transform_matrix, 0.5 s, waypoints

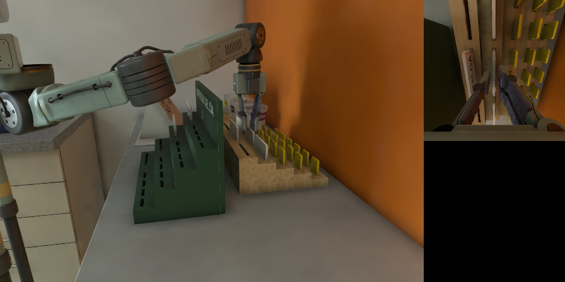R 779 -149 128, 0 0 -100, 94 -35 0, 16. Base. Camera 268 -890 359, 44 85 -30, 88 -47 -4
matrix: 0.346 0.938 0.003 0.779 0.938 -0.346 0.000 -0.149 0.001 0.003 -1.000 0.128; gripper: 0.016
base: 0.000 0.000 0.000

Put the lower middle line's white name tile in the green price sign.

matrix: 0.346 0.938 0.004 0.779 0.938 -0.346 0.000 -0.150 0.002 0.004 -1.000 0.120
